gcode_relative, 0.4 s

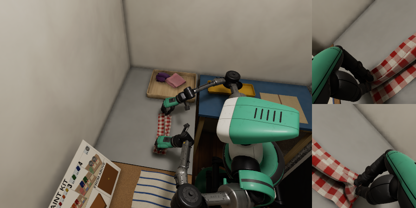R 519 -277 851, 17 1 -98, 96 22 17, 0, tips 15 37 125, 25 48 125, 6 52 126, -10 43 56, -22 42 51. L 507 -20 845, 18 -1 -98, -97 15 -18, 0, tips 12 -37 125, 24 -49 125, 6 -52 126, -10 -43 56, -22 -42 51. Base. Camera 415 575 1861, 14 -67 -73, -98 -20 0

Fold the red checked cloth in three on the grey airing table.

T1 G91 G1 X-12.1 Y-1.0 Z-16.3 A0.0 B-0.5 C0.5 S0.0
T2 G91 G1 X-15.4 Y1.6 Z-12.5 A0.5 B0.1 C1.0 S0.2
